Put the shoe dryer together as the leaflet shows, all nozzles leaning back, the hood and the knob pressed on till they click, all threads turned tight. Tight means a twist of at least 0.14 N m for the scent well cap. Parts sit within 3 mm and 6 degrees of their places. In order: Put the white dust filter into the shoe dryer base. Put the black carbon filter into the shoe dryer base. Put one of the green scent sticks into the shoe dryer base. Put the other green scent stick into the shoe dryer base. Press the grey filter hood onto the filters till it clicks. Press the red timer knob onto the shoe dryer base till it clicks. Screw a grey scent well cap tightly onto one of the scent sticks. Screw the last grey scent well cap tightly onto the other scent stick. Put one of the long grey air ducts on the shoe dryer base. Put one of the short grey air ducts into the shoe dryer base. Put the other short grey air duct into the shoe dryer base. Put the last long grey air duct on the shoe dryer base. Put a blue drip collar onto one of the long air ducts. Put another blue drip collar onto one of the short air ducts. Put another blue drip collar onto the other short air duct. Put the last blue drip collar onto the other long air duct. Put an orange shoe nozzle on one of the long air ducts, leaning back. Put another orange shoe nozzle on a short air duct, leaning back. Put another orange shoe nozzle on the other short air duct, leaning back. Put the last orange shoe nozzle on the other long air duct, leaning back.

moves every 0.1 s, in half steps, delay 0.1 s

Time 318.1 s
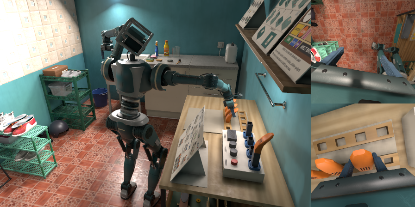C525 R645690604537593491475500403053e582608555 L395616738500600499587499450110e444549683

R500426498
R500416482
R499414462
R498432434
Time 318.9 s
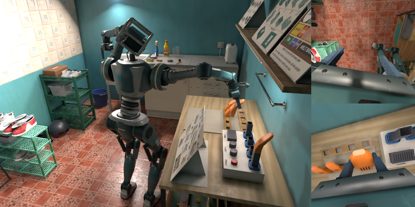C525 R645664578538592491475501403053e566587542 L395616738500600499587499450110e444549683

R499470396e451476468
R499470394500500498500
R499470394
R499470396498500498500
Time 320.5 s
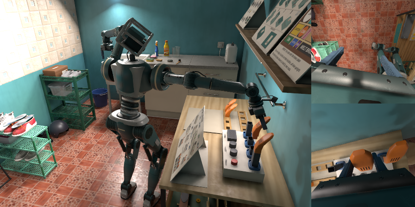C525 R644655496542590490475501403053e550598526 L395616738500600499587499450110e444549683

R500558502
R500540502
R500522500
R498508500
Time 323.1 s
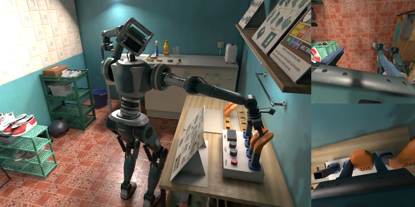C525 R644667496541591489474500403053e552603526 L395616738500600499587499450110e444549683

hold
hold
R500496500
R500494500
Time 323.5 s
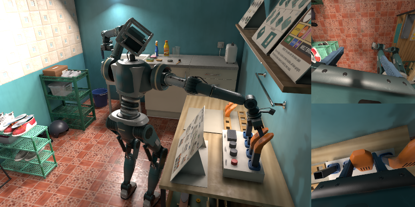C525 R644667496541591489475500403053e552603526 L395616738500600499587499450110e444549683

R500494498
hold
R500500498
R500506498
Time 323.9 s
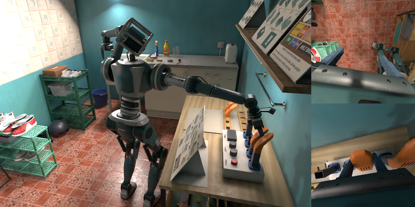C525 R644666495541591489475500403053e552603526 L395616738500600499587499450110e444549683

R500510500
R500510500
R500510500
R500510500
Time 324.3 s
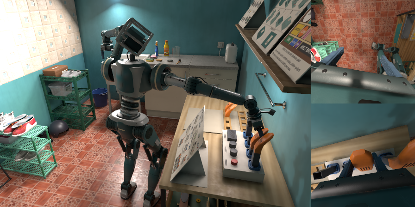C525 R644668495541591489475500403053e552604526 L395616738500600499587499450110e444549683

R500510500
R500510500
R500510500
R500510500
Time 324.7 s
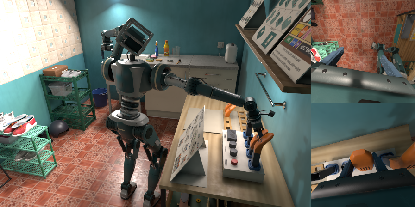C525 R645670495541591489475500403053e553605526 L395616738500600499587499450110e444549683

R500510500
R500510500
R500508500
hold
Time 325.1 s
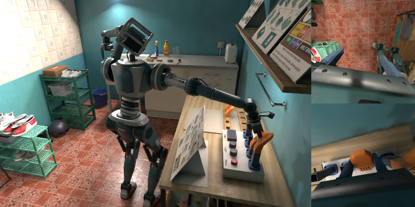C525 R645672495541590489474500403053e553606526 L394616738500600499587499450110e444549683

hold
R502502500
hold
R500502500
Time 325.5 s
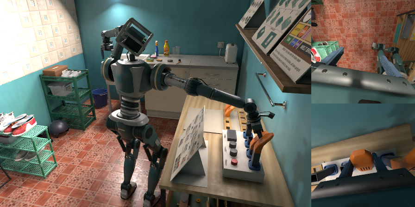C525 R645672495541591489474500403053e553606527 L395616738500600499587499450110e444549683

hold
R500500500
hold
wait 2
R500500500500500500510
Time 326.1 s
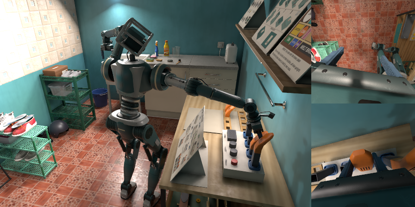C525 R645672495541591489475500403053e553606527 L395616738500600499587499450110e444549683

R500500500500500500509
hold
hold
hold
R500492500
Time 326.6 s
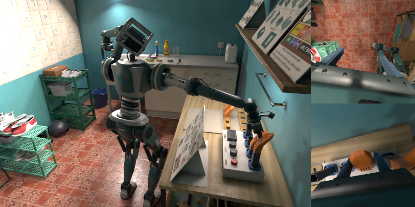C525 R645672495541591489475500403062e553606527 L395616738500600499587499450110e444549683

R500478500
R498454500
R498430500
R501424512
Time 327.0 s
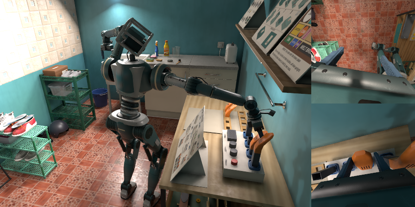C525 R644665495541591489474500403062e552600527 L395616738500600499587499450110e444549683

R503434532500498502500
R503462558500498504500
R503494584502500504503
R505512600503500506500e501478508
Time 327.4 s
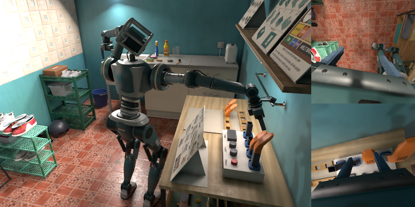C525 R645653505539591490475500403063e550592528 L395616738500600499587499450110e445549683

R505516602503500506500
R503516602503500506500
R503516604
R505516604502500504500
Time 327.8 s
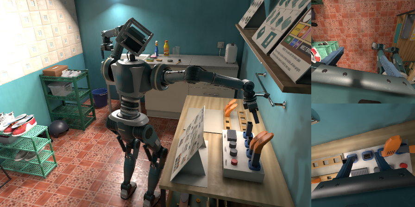C525 R646656525536593491475500403065e552588530 L395616738500600499587499450110e445549683

R505518604503500506503
R505516600501500506500e530500522
R505516602501498506500
R505516602503498506500
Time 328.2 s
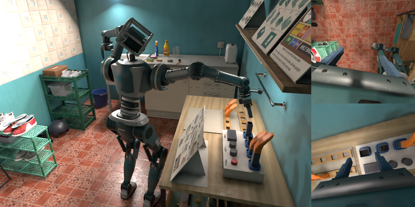C525 R647660551532594492475500403068e560586537 L395616738500600499587499450110e445549683

R503516604503500506500
R505516602502500504500
R505516602502500504500
R505516602500500504500
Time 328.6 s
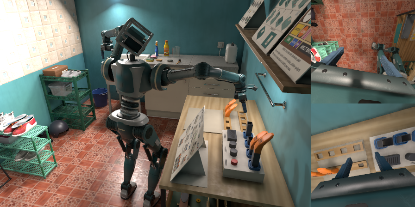C525 R647664574529596493475501403068e570590544 L395616738500600499587499450110e444549683

R505516602500498504500e545552532
R505516602503498506500
R507514604
R505516602502500504500
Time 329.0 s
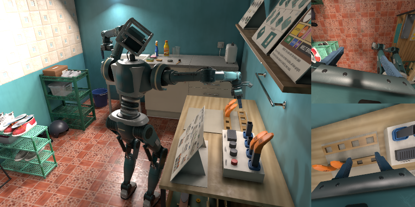C525 R648667594525597494476501403068e577599550 L395616738500600499587499450110e444549683

R505516602502500504503
R504516598500500504500
R504516594500498504500
R504524570
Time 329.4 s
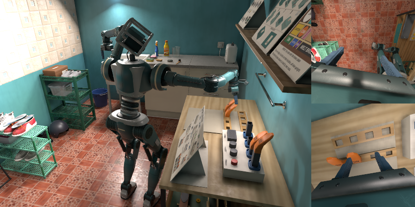C525 R649671616522597495475501403068e586618563 L395616738500600499587499450110e444549683

R503538536502500500503
R501538512
R500528502500500500500
R500516500
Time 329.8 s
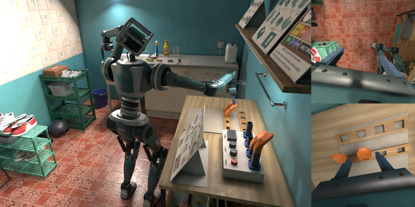C525 R649678626521598496475501403071e588626572 L395616738500600499587499450110e444549683

hold
hold
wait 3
R500500502
hold
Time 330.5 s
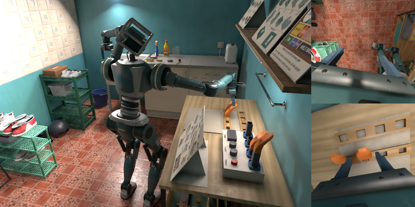C525 R649680626520598496476501403071e588627572 L395616738500600499587499450110e444549683

hold
R500502500
R500512498
R500524496
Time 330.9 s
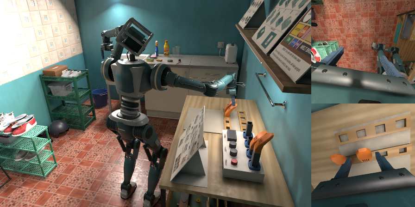C525 R649681626520598496476501403071e588627572 L395616738500600499587499450110e444549683

R500536498498502502500
R500542500
R500544500500500500500
R500540500
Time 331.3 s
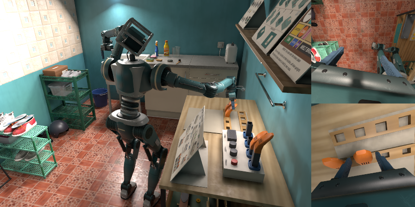C525 R649690626520598495475500403071e588630573 L395616738500600499587499450110e444549683

R500530500
R500516500
R500508500
hold
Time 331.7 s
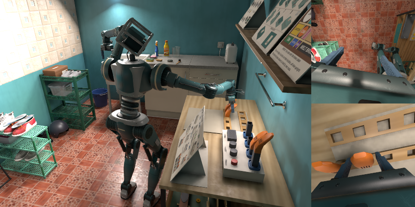C525 R649694626520598495475500403071e587631574 L395616738500600499587499450110e444549683

hold
R500500500500500500460
R500500500500500500460
R500500500500500500460
R500500500500500500460
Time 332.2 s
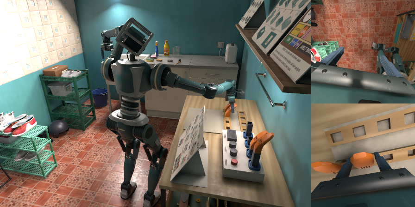C525 R649694626520598495475500403061e587631574 L395616738500600499587499450110e444549683

R500500500500500500460
R500500500500500500490
R500500500500500500490
R500500500500500500490
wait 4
R500482500
R500462500
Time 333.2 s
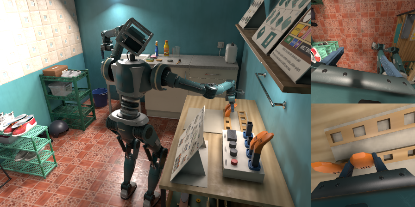C525 R649694626520598495475500403053e587631574 L395616738500600499587499450110e444549683

R500442500
R500428496
R498416482
R499412464
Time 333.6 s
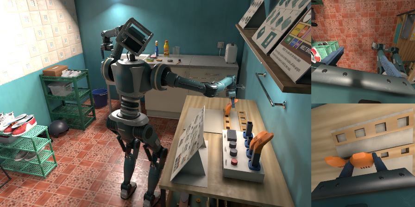C525 R649680625520598495475500403053e588625571 L395616738500600499587499450110e444549683

R498432434500500500500
R500454410
R499466398500500498500
R499470396e462414437
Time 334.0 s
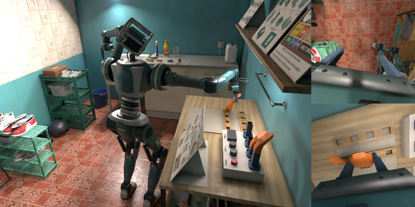C525 R649667612521598495475500403053e585615561 L395616738500600499587499450110e444549683

R499468396e459424449
R499470398e458434457
R499470394498502498500e459446461
R501468396
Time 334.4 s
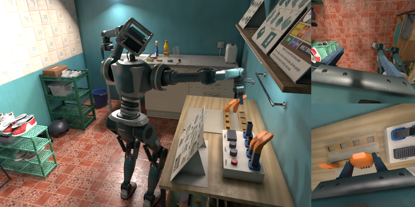C525 R649660586522597495475500403053e574594547 L395616738500600499587499450110e444549683

R501468398500500498500
R501468398
R499470396
R499470396498500498500
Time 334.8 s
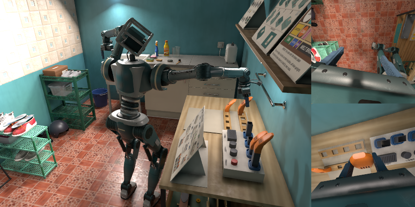C525 R650652563523597495475501403053e565588540 L395616738500600499587499450110e444549683

R501468398
R501468398
R499470398500500498500
R499474398
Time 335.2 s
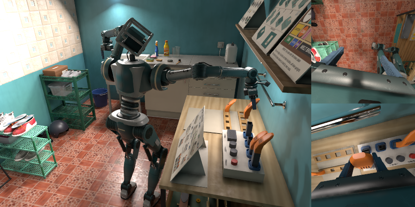C525 R650646540524597494475500403053e561588537 L395616738500600499587499450110e444549683

R500496402498500498500
R501528416
R502560450
R502578482e501536492
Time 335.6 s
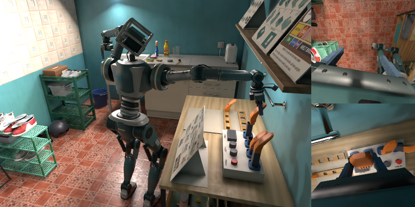C525 R650648520525597494475500403053e561593535 L395616738500600499587499450110e444549683

R502572498500502498500
R500556502
R498538502500500500500
R498522502
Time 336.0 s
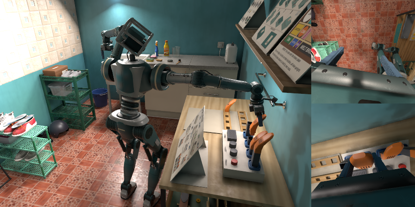C525 R650661519526596493474500403053e562597534 L395616738500600499587499450110e444549683

R500510500
hold
hold
hold
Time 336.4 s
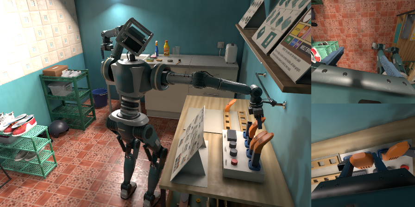C525 R650664519526596493475500403053e562598534 L395616738500600499587499450110e444549683

R498502500
R498506500
R500508500498500500500
R500510500
R500510500
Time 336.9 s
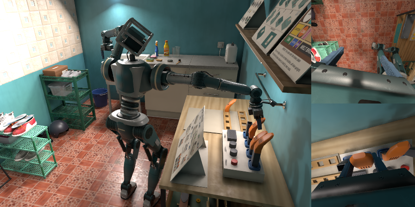C525 R650666519526596492475499403053e562598534 L395616738500600499587499450110e444549683

R500510500
R500510500
R500510500
R500510500
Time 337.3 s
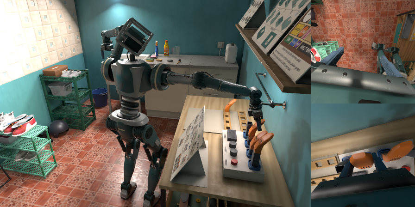C525 R650668519526596492475499403053e563599534 L395616738500600499587499450110e444549683

R500510500
R500510500
R500510500
R500508500
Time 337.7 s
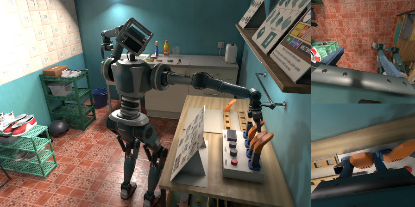C525 R650671519526596492475499403053e563600534 L395616738500600499587499450110e444549683

R500508500
R500510500
R500510500
R500508500
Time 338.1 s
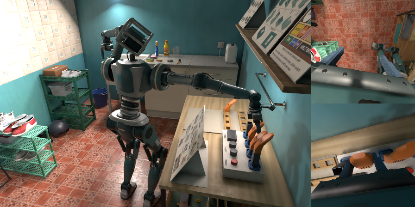C525 R650673519526596492475499403053e563601534 L395616738500600499587499450110e444549683

hold
R500504500500500502500
hold
hold
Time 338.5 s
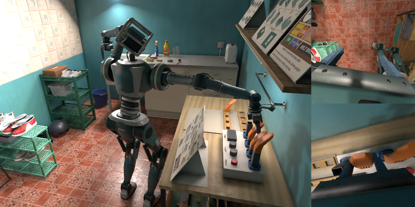C525 R650673519526596493475500403053e564601535 L394616738500600499587499450110e444549683

R500500500500500500500
hold
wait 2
R500500500500500500510
R500500500500500500509
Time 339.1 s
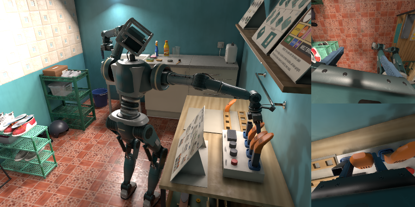C525 R650673519525596493475500403053e564601535 L395616738500600499587499450110e444549683

hold
hold
R500494500
R500478500
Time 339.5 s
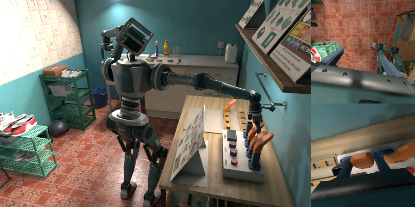C525 R650672519526596493475500403062e564601535 L395616738500600499587499450110e444549683

R498456500498500500500
R498432500
R501424510
R503434534
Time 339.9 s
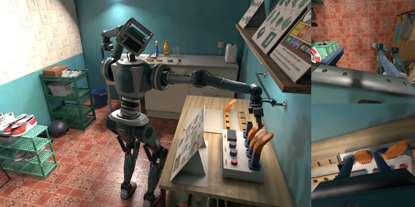C525 R650659520526596492474499403062e562595534 L395616738500600499587499450110e444549683

R504460564
R504490588e501484506
R505510604502500500503e507492509
R505518608e515494515
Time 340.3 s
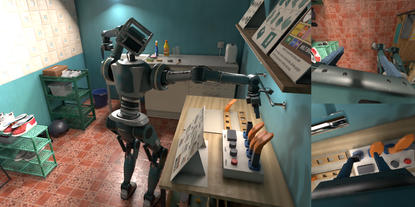C525 R651655538526596493474499403065e562591536 L395616738500600499587499450110e444549683

R505518608500500500500e520498518
R505518610e526504522
R505518610e528510524
R505516608
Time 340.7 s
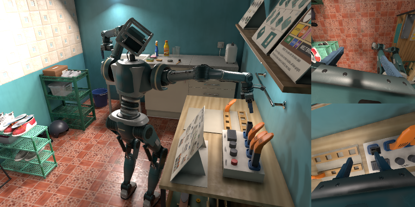C525 R651659559526596492474499403065e566591540 L395616738500600499587499450110e444549683

R505518608500498498503
R505518608
R505516608
R505516608
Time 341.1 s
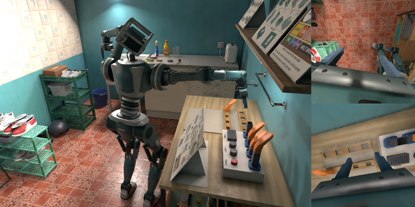C525 R652663587527596493475500403068e576598549 L395616738500600499587499450110e444549683

R507518608
R507518608
R505516606500500498500
R505516608
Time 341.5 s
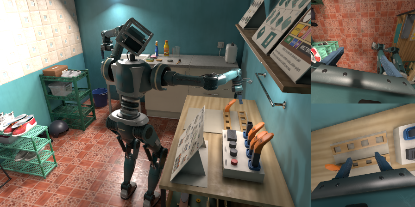C525 R654667610527596493475500403068e585615561 L395616738500600499587499450110e444549683

R507516610502500498500e528568590
R507516610e520546593
R505514608500498498503e514536597
R505516602500498498500e508530598
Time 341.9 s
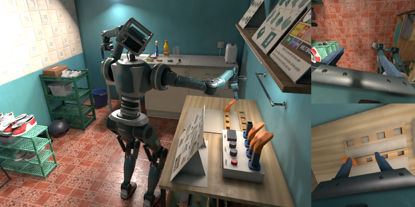C525 R655670635527596493475500403070e590627583 L395616738500600499587499450110e444549683

R505522584
R503534554
R502542526
R501534508
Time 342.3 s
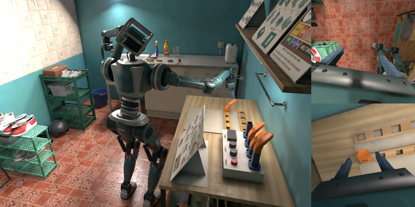C525 R655677648527596493475500403071e590632596 L395616738500600499587499450110e444549683

R500520502
R500508498
hold
hold
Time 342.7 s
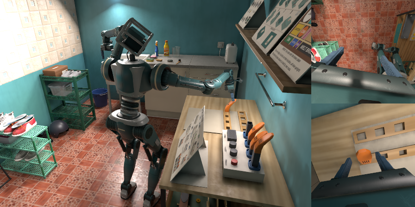C525 R655680648528596493475501403071e590632596 L395616738500600499587499450110e444549683

hold
R500512500
R498524500500500498500
R498536500
R500542500
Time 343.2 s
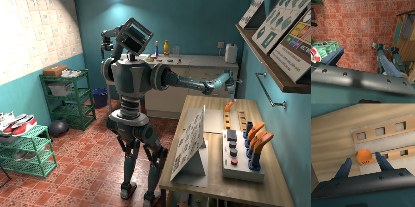C525 R655682648528596493475501403071e589633595 L395616738500600499587499450110e444549683

R500544500
R500540500
R500530500
R500518500
